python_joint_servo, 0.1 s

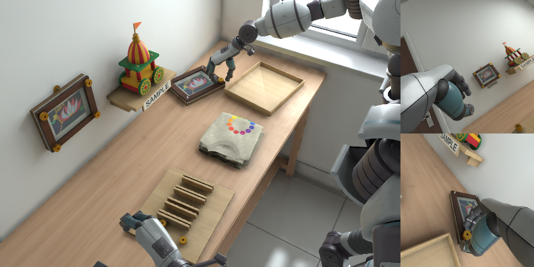R joints 105 59 -111 79 106 -28 -23, 794 -428 55, 0 -1 -100, 85 53 -1, 36, tips 21 30 153, 33 86 155, 9 86 154. L joints 122 112 -130 129 -81 -20 150, 534 471 248, 75 -15 -64, -63 13 -77, 24, tips 21 -35 153, 30 -80 155, 6 -80 155. Torso joints 491. Base. Camera 115 820 1112, 38 -60 -71, -85 -53 -1
right.servo_j([1.837, 1.038, -1.937, 1.384, 1.856, -0.493, -0.396])
right.gripper.move(0.036)
right.move_thumb(0.021, 0.030, 0.153)
right.move_index(0.033, 0.086, 0.155)
right.move_middle(0.009, 0.086, 0.154)
left.servo_j([2.132, 1.960, -2.263, 2.248, -1.419, -0.349, 2.626])
left.gripper.move(0.024)
left.move_thumb(0.021, -0.035, 0.153)
left.move_index(0.030, -0.080, 0.155)
left.move_middle(0.006, -0.080, 0.155)
torso.move(0.491)
base.move(0.000, 0.000, 0.000)

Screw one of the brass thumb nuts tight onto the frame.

right.servo_j([1.679, 1.024, -1.684, 1.286, 2.004, -0.682, -0.795])
right.move_thumb(0.021, 0.029, 0.153)
right.move_middle(0.009, 0.087, 0.154)
left.servo_j([2.132, 1.961, -2.260, 2.249, -1.416, -0.347, 2.623])
torso.move(0.490)
